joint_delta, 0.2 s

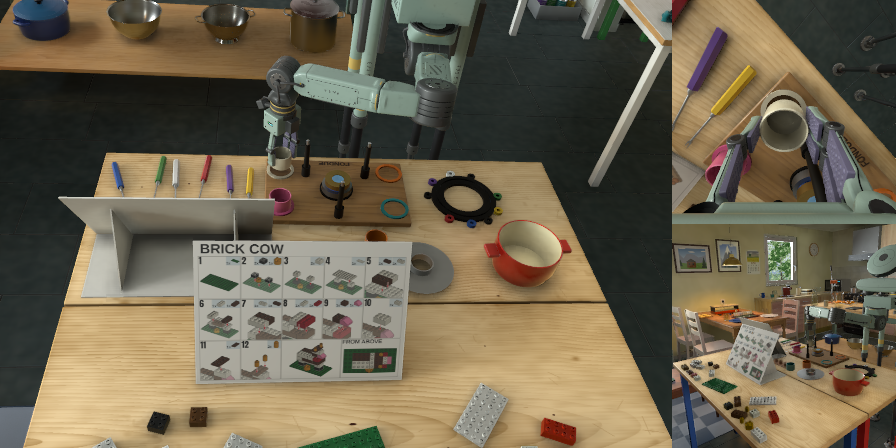R joints 5 103 89 110 77 86 22, 455 -407 75, 0 0 -100, -68 73 0, 54. Torso joints 591. Base. Camera 1750 -464 1139, -69 12 -71, 8 99 9

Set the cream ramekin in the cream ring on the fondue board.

R500494509504509493498491 B500500500
